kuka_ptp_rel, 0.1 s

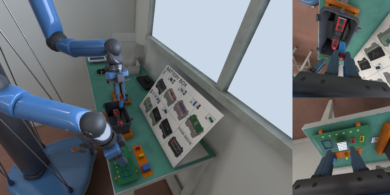R joints 14 -3 88 12 -67 -35, 480 -273 68, 35 11 -93, -31 95 0, 44. L joints -26 5 99 14 -86 -38, 461 -28 174, 16 -34 -93, 91 42 0, 17. Torso joints 789. Base. Camera 505 -624 621, 10 80 -60, 99 -6 8

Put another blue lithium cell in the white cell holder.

R: PTP_REL {A1 -0.04, A2 -0.02, A3 0.04, A4 -0.03, A5 0.00, A6 0.05}
L: PTP_REL {A1 -1.42, A2 1.04, A3 -2.87, A4 0.40, A5 1.96, A6 -0.95}
L: GRIP(8.7)
